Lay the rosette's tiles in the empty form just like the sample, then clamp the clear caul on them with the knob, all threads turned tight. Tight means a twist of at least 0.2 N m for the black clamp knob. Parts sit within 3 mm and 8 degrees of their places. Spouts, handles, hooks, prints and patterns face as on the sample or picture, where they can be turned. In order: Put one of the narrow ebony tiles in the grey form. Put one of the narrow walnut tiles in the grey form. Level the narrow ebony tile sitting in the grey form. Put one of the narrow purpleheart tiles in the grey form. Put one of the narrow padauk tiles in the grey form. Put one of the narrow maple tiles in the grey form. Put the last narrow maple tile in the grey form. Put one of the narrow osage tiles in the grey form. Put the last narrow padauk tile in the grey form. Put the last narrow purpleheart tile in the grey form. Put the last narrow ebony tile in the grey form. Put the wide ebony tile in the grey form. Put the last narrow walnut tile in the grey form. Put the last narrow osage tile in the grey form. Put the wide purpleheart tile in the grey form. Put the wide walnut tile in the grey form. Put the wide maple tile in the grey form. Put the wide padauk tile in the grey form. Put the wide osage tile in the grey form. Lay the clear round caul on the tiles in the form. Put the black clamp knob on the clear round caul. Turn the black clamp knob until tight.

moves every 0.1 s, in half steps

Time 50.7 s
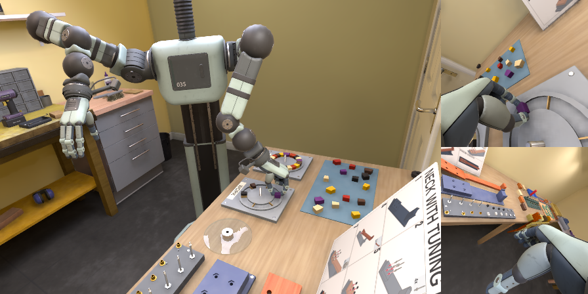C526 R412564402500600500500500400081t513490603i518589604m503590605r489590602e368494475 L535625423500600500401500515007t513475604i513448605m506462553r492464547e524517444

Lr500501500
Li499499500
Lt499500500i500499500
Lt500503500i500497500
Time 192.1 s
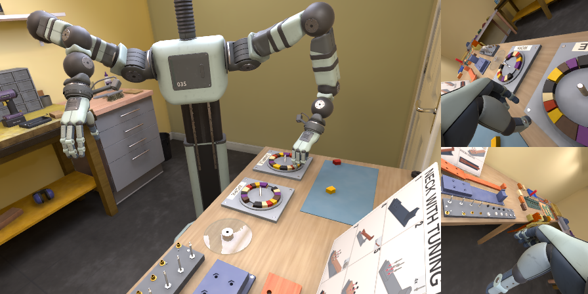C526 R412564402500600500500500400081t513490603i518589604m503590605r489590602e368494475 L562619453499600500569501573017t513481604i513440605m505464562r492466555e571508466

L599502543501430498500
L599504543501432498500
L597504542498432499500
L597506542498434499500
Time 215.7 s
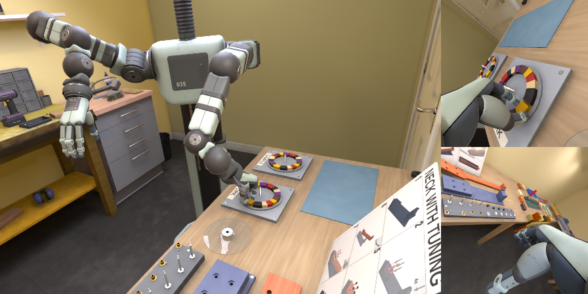C526 R412564402500600500500500400081t513490603i518589604m503590605r489590602e368494475 L512625416501600500429501430007t513474605i513447605m506463553r492464547e502532445

hold
Lt500501500
Lt500501500i500499500
Lt500501500
Lt500505500i500495500m500500501r500500501
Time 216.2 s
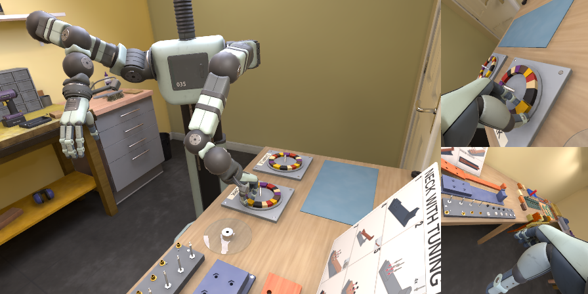C526 R412564402500600500500500400081t513490603i518589604m503590605r489590602e368494475 L512625416501600500429501430010t513476605i513446605m506463553r492464547e501532445

Lt500508500i500492500m500501505r500501504
Lt500510500i500489500m500502506r500502505
Lt500509500i500491500m500501506r500502506
Lm499500505r500501505
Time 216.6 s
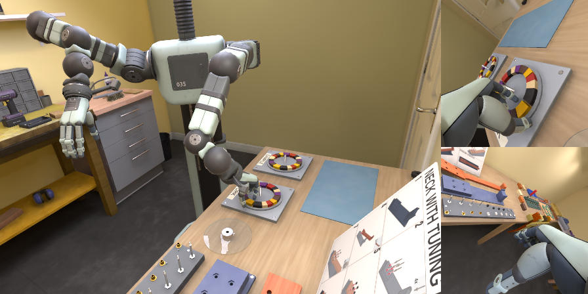C526 R412564402500600500500500400081t513490603i518589604m503590605r489590602e368494475 L512625416501600500429501430023t513485605i513435606m506464558r492466551e501532445

Lt500503500
Lr500500502
Lm500500501
L503500503r500500501
L504500506
L504490506
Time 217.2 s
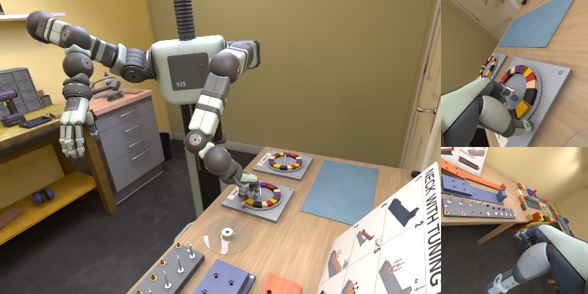C526 R412564402500600500500500400081t513490603i518589604m503590605r489590602e368494475 L512625416501600500429501430027t513489605i513433605m505464562r492466555e502532445

L503474503
L498466495500520500500
L489468483500548500500
L483476472500570500500
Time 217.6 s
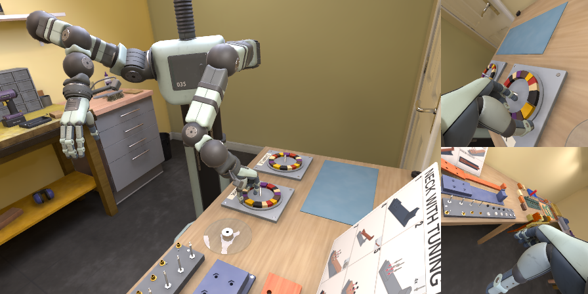C526 R412564402500600500500500400081t513490603i518589604m503590605r489590602e368494475 L511620414501600500418501442027t513489605i513433605m505464562r492466555e500526446

L478486466500578500500
L477492464500582500500e486488508
L478496462497582501500e510494497
L478498460497582501500e520496492
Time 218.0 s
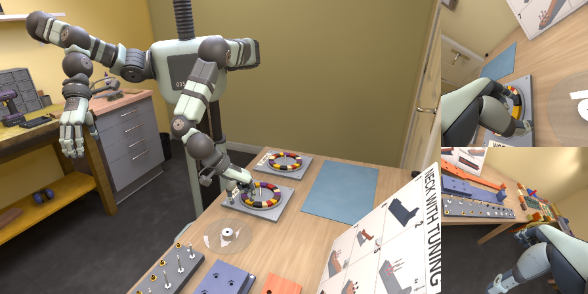C526 R411564402500600499500499400081t513490603i518589604m503590605r489590602e368494475 L506618406500600500400500498027t513489605i513433605m505464562r492466555e496522448

L477500459500584500500e524496492
L477502459500582500500e529494491
L475504459498582499500
L475506459497582501500
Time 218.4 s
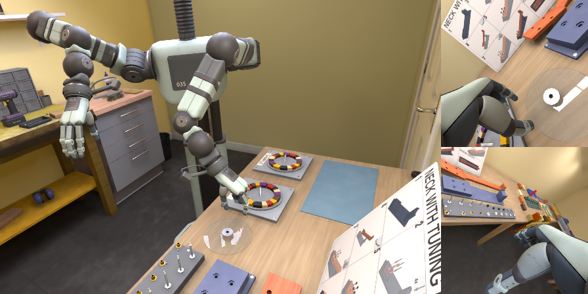C526 R412564402500600500500500400081t513490603i518589604m503590605r489590602e368494475 L501619396501600500417501555027t513489605i513433605m505464562r492466555e501519446

L474510461499580502500e532492493
L479512465500564500500e533504491
L488514474500542500500
L495510485499522502500
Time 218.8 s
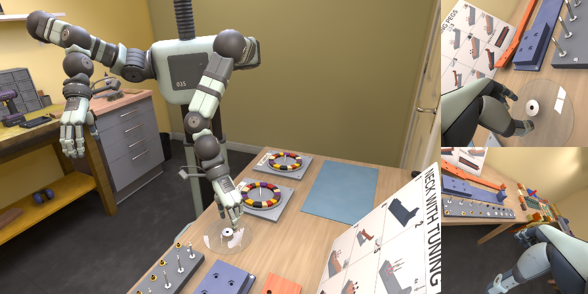C526 R412564402500600500500500400081t513490603i518589604m503590605r489590602e368494475 L496621389501600500450500587027t513489605i513433605m505464562r492466555e506519445

L497504497
hold
hold
hold
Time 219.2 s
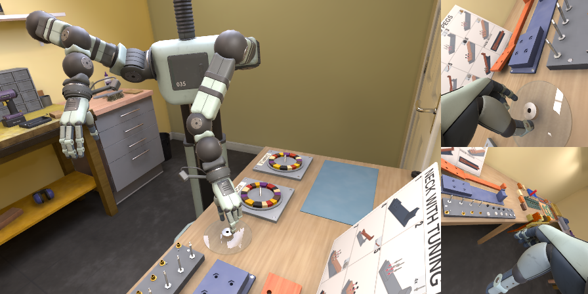C526 R412564402500600499500500400081t513490603i518589604m503590605r489590602e368494475 L495622388500600500454500589027t513489605i513433605m505464562r492466555e507519445

L502502501
L502506501
L501510503
L501510503
